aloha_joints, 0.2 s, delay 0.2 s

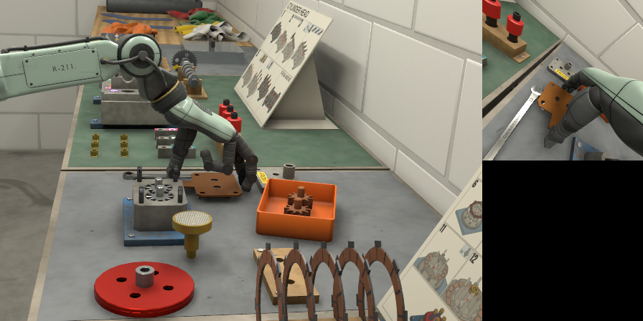R joints -41 8 90 -10 -60 16, 517 360 19, 2 1 -100, 89 45 2, 115, tips 19 -13 148, 31 124 149, 8 125 150, -13 48 80. Torso joints 771. Camera 911 -761 452, -27 91 -31, 95 30 5
[-0.709, 0.139, 1.563, -0.172, -1.053, 0.279, 1.00, 0.019, -0.013, 0.148, 0.031, 0.124, 0.149, 0.008, 0.125, 0.150, -0.013, 0.048, 0.080, 0.771]

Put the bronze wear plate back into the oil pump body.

[-0.709, 0.139, 1.564, -0.172, -1.053, 0.279, 0.90, 0.019, -0.004, 0.148, 0.031, 0.115, 0.150, 0.008, 0.118, 0.150, -0.014, 0.048, 0.079, 0.771]
